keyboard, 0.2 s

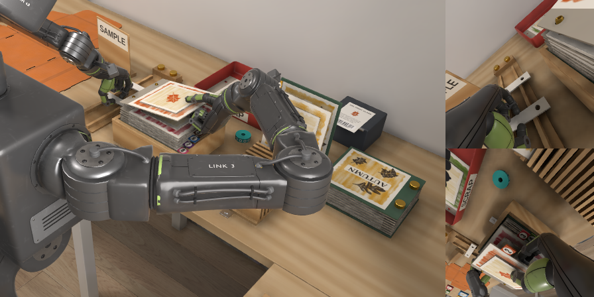R -23 712 1068, -79 11 60, 7 99 -10, 2, tips 15 37 124, 24 54 126, 7 54 125, -10 43 56, -22 42 50. L -226 841 1250, 0 100 0, -61 0 -80, 9, tips 18 -30 106, 18 -63 108, 7 -44 63, -10 -42 57, -22 -42 51. Base. Camera 1632, 4 62 79, 100 -7 0

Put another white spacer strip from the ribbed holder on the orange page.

R> k1 l2 x2 thumb -1 -4 2 index 0 2 1 middle 1 2 1 L> x9
